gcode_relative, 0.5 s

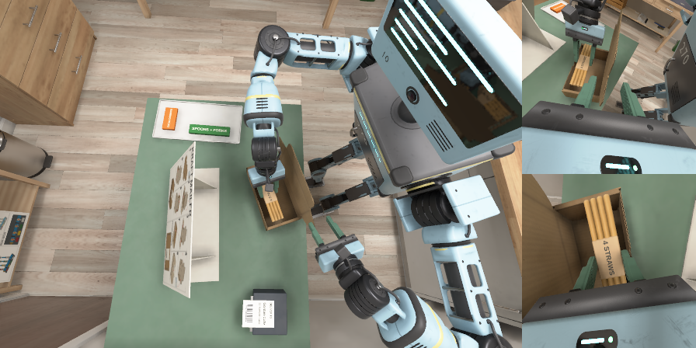R 474 55 946, -2 42 -91, 100 8 1, 44. L 373 210 1091, 6 -84 -55, -100 -8 2, 44. Base. Camera 586 209 1770, -12 -26 -96, -97 25 5

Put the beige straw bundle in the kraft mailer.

T1 G91 G1 X-7.7 Y-1.4 Z-60.8 A0.0 B0.0 C0.0 S42.2
